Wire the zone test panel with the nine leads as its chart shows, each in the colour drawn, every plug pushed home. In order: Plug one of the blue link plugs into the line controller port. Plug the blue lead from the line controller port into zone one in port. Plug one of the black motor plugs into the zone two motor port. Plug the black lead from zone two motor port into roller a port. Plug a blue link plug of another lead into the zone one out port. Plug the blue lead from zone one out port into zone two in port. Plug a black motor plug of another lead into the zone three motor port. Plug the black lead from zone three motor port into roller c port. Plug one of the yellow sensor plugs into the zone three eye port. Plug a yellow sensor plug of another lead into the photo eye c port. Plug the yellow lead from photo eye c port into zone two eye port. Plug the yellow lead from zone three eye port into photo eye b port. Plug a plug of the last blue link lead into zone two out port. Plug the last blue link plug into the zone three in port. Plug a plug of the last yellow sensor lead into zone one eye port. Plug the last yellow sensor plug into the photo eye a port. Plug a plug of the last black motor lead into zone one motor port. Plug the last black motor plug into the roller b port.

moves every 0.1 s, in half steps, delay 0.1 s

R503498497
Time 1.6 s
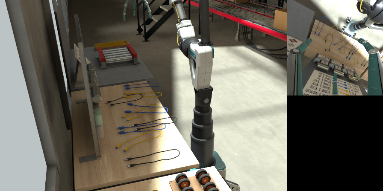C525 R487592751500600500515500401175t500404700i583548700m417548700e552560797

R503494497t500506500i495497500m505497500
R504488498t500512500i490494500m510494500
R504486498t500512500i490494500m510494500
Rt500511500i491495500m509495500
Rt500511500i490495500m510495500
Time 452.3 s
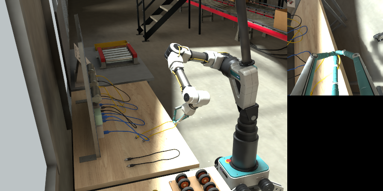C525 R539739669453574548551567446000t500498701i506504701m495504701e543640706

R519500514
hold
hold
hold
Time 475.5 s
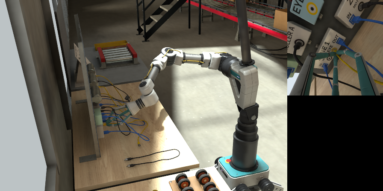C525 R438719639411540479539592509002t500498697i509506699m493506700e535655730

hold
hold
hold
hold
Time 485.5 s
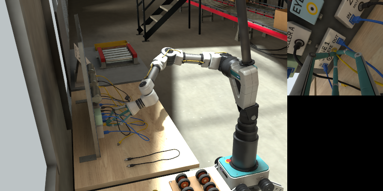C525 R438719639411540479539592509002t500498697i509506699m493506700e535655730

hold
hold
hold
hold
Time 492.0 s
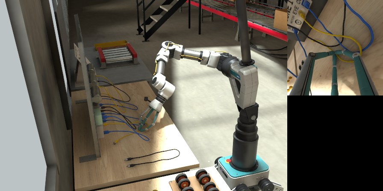C525 R485740649440573467564568535001t500493700i506501701m493501700e537651755

R542492513500464500500t500508499i492498499m508498499
R544494512500456500500t500505498i493497497m506498498
R541496509500452500500t500509496i487493494m512494495e521500567
R535498505500450500500t500514494i482490491m518490492
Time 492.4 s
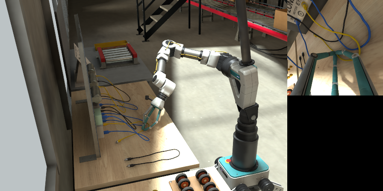C525 R491739651448573456556568547000t500496701i506503702m494503701e540651765

R528498504500450500500i482490492
R525498503500450500500
R520498501500450500500
R520498501500450500500
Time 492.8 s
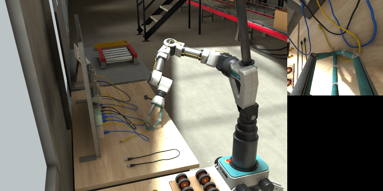C525 R497739651462573444541568561000t500497700i506503701m494503701e543652773

R516498498498450501500
R514498498498450501500
R514498497498450501500
R513498495498450501500
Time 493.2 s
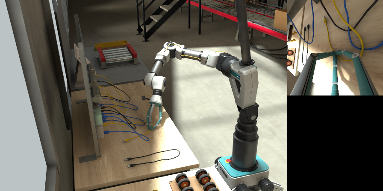C525 R500739650479574435523568570000t500497700i506503701m494503701e544664779

R510500494498448501500
R508500493498448501500
R505500491498450501500
R504502490500450500500
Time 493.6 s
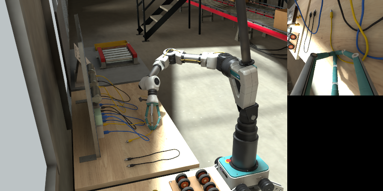C525 R503739649499573432502568573000t500497700i506503701m494503701e542674778

R504502490500452500500
R504502490500456500500
R503504492501466502500
R504504494501478502500
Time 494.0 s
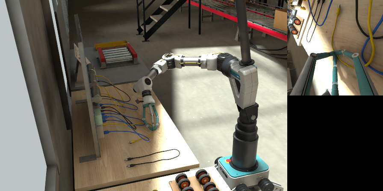C525 R504739648517573434483569571000t500497700i506502701m494503701e540679771

hold
hold
hold
hold
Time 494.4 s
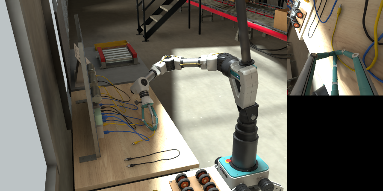C525 R504739648521573435478569569000t500497700i506502701m494502701e539680769

hold
hold
hold
hold
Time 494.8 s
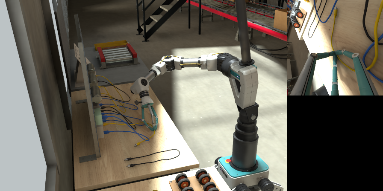C525 R504739648521573435478569569000t500497700i506502701m494502701e539680769

hold
hold
hold
hold
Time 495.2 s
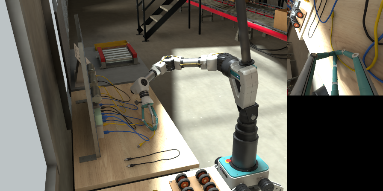C525 R504739648521573435478569569000t500497700i506502701m494502701e539680769

hold
hold
hold
hold
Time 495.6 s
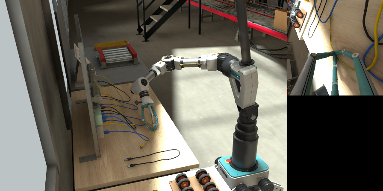C525 R504739648521573435478569569000t500497700i506502701m494502701e539680769

hold
hold
hold
hold
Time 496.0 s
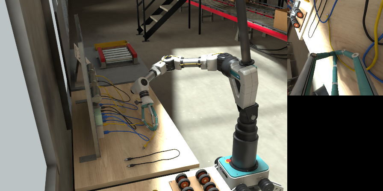C525 R504739648521573435478569569000t500497700i506502701m494502701e539680769

hold
hold
hold
hold
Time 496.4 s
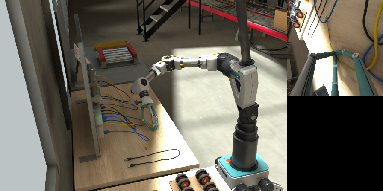C525 R504739648521573435478569569000t500497700i506502701m494502701e539680769

hold
hold
hold
hold
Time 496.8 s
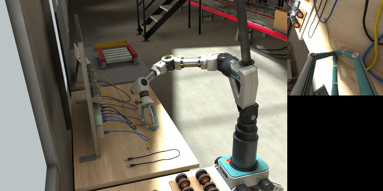C525 R504739648521573435478569569000t500497700i506502701m494502701e539680769

hold
hold
hold
hold
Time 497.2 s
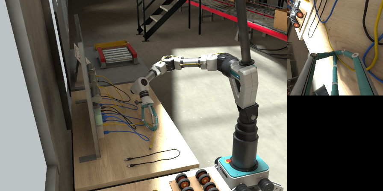C525 R504739648521573435478569569000t500497700i506502701m494502701e539680769

hold
hold
hold
hold
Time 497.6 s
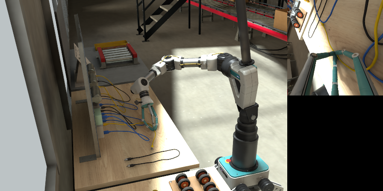C525 R504739648521573435478569569000t500497700i506502701m494502701e539680769

hold
hold
hold
hold
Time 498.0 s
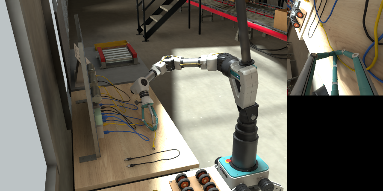C525 R504739648521573435478569569000t500497700i506502701m494502701e539680769

hold
hold
hold
hold
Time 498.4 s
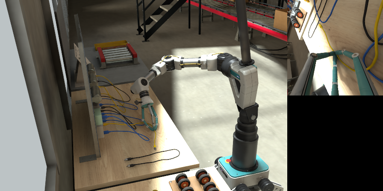C525 R504739648521573435478569569000t500497700i506502701m494502701e539680769

hold
hold
hold
hold
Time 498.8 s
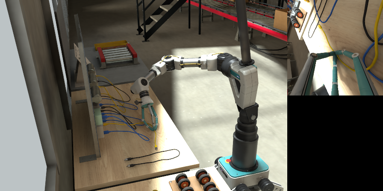C525 R504739648521573435478569569000t500497700i506502701m494502701e539680769

hold
hold
hold
R502498495
